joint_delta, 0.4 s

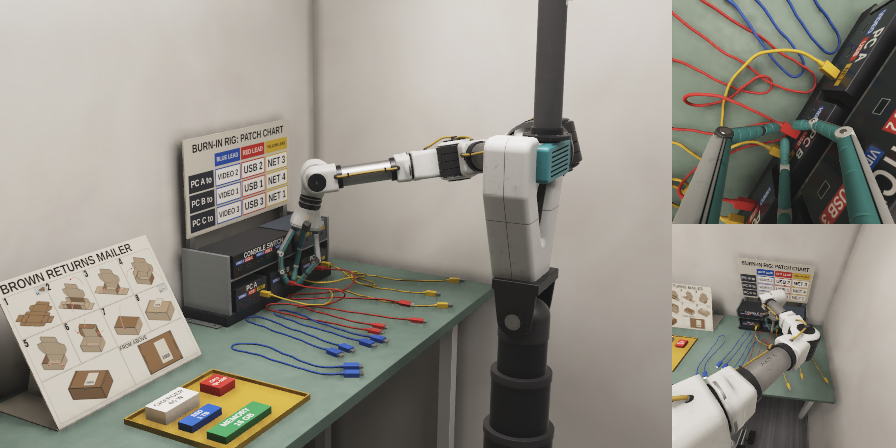R joints 74 39 -83 73 79 -71 32, 728 -276 58, 17 12 -98, 98 2 17, 21, tips 0 -14 200, 17 10 201, -14 9 200. Torso joints 417. Base. Camera -510 1583 781, 50 -83 -25, -86 -51 0

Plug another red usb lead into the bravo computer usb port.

R500497500495501499497492t500501500i493500501m509499501 B500500500
